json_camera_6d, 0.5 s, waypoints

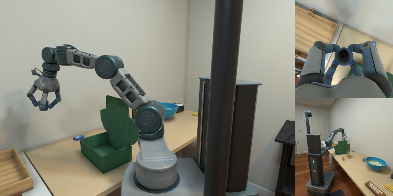R -523 33 879, -36 87 32, 86 18 48, 41, tips 0 -30 156, 30 0 157, 0 30 157, -30 0 157. Base. Camera 504, 0 -98 -20
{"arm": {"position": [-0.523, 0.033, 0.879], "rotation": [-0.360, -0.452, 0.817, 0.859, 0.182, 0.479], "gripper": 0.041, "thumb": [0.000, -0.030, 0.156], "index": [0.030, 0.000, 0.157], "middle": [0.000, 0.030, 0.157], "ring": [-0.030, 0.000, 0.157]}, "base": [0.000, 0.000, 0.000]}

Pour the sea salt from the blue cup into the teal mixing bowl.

{"arm": {"position": [-0.541, 0.145, 0.982], "rotation": [-0.194, -0.462, 0.865, 0.921, 0.218, 0.323], "gripper": 0.026, "thumb": [0.000, -0.025, 0.154], "index": [0.022, -0.001, 0.154], "middle": [-0.002, 0.020, 0.153], "ring": [-0.018, -0.001, 0.152]}, "base": [0.000, 0.000, 0.001]}
